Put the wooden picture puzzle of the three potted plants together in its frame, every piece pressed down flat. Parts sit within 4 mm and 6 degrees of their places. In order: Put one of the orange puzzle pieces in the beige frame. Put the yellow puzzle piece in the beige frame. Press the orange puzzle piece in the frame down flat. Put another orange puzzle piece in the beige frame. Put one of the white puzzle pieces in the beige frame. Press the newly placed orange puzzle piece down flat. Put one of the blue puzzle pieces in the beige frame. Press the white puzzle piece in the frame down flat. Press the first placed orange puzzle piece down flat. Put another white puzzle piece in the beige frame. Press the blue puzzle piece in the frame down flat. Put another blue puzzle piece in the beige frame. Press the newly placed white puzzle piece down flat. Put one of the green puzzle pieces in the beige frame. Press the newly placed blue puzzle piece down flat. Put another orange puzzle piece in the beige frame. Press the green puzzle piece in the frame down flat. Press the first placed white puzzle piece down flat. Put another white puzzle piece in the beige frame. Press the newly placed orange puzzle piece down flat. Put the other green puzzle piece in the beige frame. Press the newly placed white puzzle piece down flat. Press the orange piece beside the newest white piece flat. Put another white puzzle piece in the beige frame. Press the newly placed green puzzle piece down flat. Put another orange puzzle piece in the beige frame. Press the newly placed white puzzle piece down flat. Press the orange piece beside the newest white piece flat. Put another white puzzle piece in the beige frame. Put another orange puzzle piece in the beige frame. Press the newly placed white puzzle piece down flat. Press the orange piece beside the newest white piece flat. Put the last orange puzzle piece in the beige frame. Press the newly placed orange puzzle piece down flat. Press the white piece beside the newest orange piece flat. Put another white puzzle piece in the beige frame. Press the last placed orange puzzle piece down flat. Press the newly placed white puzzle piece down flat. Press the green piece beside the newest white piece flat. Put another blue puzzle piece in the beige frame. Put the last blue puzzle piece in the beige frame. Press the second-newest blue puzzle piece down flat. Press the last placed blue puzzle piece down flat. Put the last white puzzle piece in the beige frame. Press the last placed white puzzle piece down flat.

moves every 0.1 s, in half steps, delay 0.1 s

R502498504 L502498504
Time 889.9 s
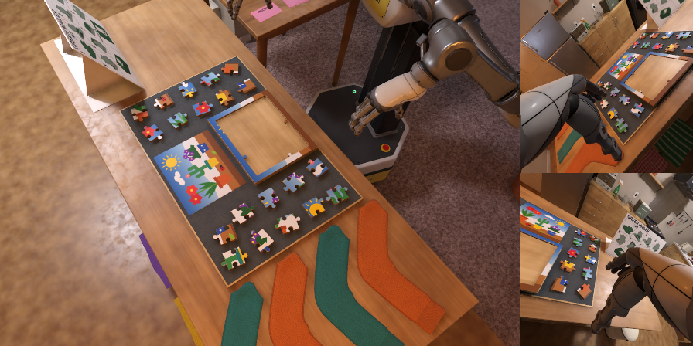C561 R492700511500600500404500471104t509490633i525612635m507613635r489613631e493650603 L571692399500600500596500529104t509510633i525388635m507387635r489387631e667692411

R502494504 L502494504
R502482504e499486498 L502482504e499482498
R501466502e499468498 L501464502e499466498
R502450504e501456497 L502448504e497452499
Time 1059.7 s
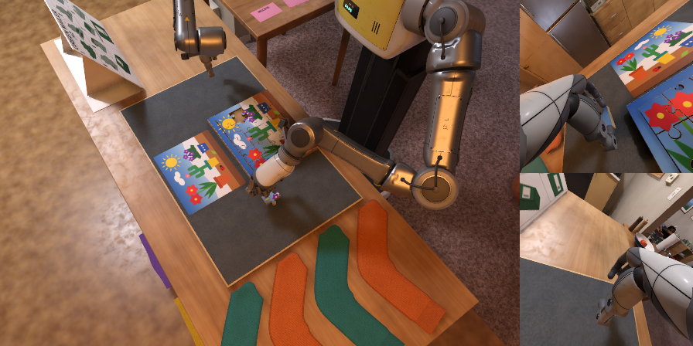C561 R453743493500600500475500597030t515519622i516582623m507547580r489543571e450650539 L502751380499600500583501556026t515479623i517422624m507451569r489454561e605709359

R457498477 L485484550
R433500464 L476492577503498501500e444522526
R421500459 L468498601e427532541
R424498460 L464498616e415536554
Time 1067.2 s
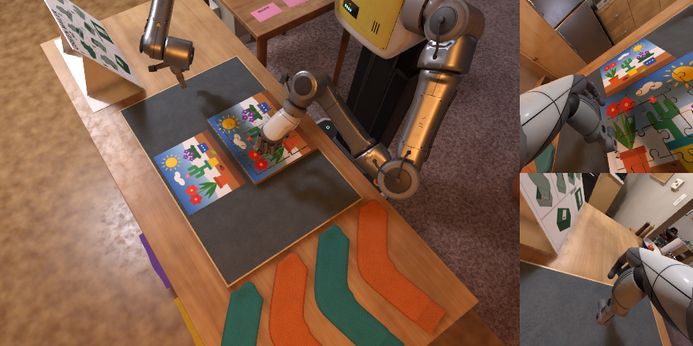C561 R431743481500600500475500597030t515519622i516582623m507547580r489543571e450651529 L508740406500600500576500565030t514481623i516418624m507453580r489456571e593719370

L562468377497494499500e605442443
L562470377497494499500e606436449
L562468377500494500500e605428456
L560470383500494500500e604428466
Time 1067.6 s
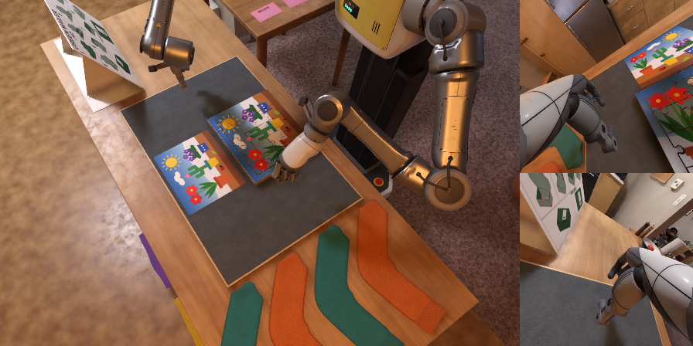C561 R431743481500600500475500597030t515519622i516582623m507547580r489543571e450651529 L520734381500600500574500568030t514481623i516418624m507453580r489456571e615707358

L551472401498494501500e580434478
L539478422
L526484449
L516490470500498500500
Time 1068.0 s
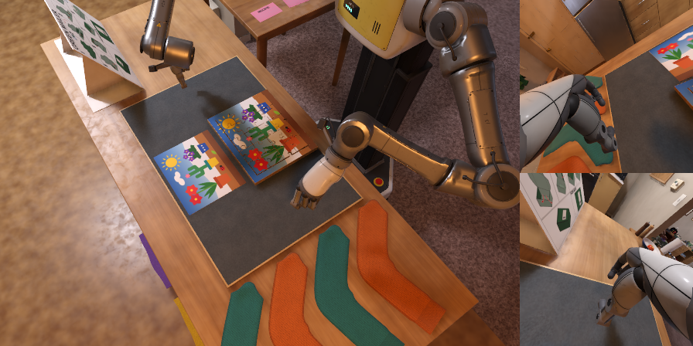C561 R432743481500600500475500597030t515519622i516582623m507547580r489543571e450651529 L531729360500600500571500570030t514481623i516418624m507453580r489456571e634694352

hold
L504498498
hold
hold
hold
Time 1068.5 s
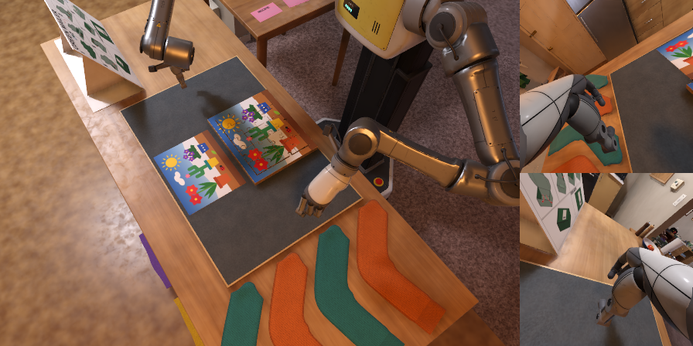C561 R432743481500600500475500597030t515519622i516582623m507547580r489543571e450651529 L533728356500600500571500571030t514481623i516418624m507453580r489456571e637691352

hold
L500498504
hold
L500500504
hold
L501498502
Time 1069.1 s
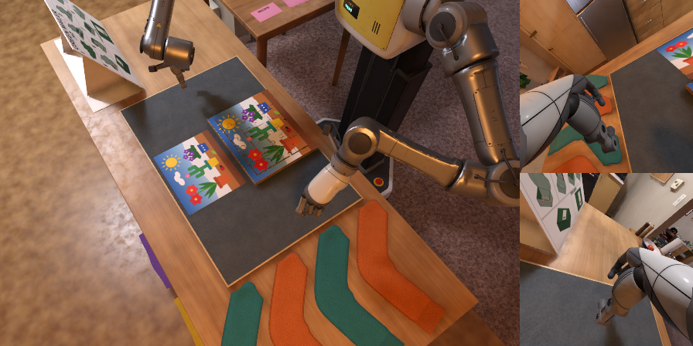C561 R432743481500600500475500597030t515519622i516582623m507547580r489543571e450651529 L533728356500600500571500571030t514481623i516418624m507453580r489456571e637691352

hold
hold
hold
hold
